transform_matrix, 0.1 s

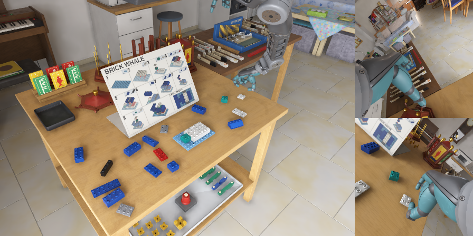R 402 -306 46, -1 0 -100, -25 97 0, 28, tips 16 17 107, 16 76 108, 6 44 74, -10 40 67. L 457 -52 378, 0 0 -100, -100 0 0, 96, tips 15 12 123, 21 -106 124, 4 -106 125, -13 -107 122. Base. Camera -579 -931 747, 51 59 -62, 76 -65 0
right matrix: -0.969 -0.247 -0.014 0.402 -0.247 0.969 0.000 -0.306 0.014 0.003 -1.000 0.046; gripper: 0.028; thumb: 0.016 0.017 0.107; index: 0.016 0.076 0.108; middle: 0.006 0.044 0.074; ring: -0.010 0.040 0.067
left matrix: 0.000 -1.000 0.000 0.457 -1.000 0.000 0.000 -0.052 0.000 0.000 -1.000 0.378; gripper: 0.096; thumb: 0.015 0.012 0.123; index: 0.021 -0.106 0.124; middle: 0.004 -0.106 0.125; ring: -0.013 -0.107 0.122
base: 0.000 0.000 0.000

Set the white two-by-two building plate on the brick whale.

right matrix: -0.968 -0.249 -0.014 0.401 -0.249 0.969 0.001 -0.305 0.013 0.004 -1.000 0.028
left matrix: 0.000 -1.000 0.000 0.457 -1.000 0.000 0.000 -0.051 0.000 0.000 -1.000 0.377
